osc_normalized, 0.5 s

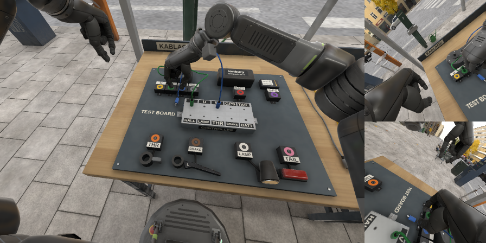R 526 85 90, -5 7 -100, 7 100 6, 9, tips 15 29 125, 15 64 125, 6 43 75, -10 40 67, -21 39 60. L 506 269 206, 0 0 -100, -100 -1 0, 10, tips 15 -29 124, 15 -64 125, 6 -43 74, -10 -40 66, -22 -39 60. Base. Camera 150 12 419, 56 9 -82, 12 -99 -2

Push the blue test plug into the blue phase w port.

[-0.002, 0.001, -0.137, 0.000, 0.000, 0.000, 0.80, 0.000, 0.000, 0.000, 0.000, 0.000, 0.000, 0.000, 0.000, 0.000, 0.000, 0.000, 0.000, 0.000, 0.000, 0.000, 0.000, 0.000, 0.000, 0.000, 0.000, 0.000, 0.80, 0.000, 0.000, 0.000, 0.000, 0.000, 0.000, 0.000, 0.000, 0.000, 0.000, 0.000, 0.000, 0.000, 0.000, 0.000, 0.000, 0.000, 0.000]
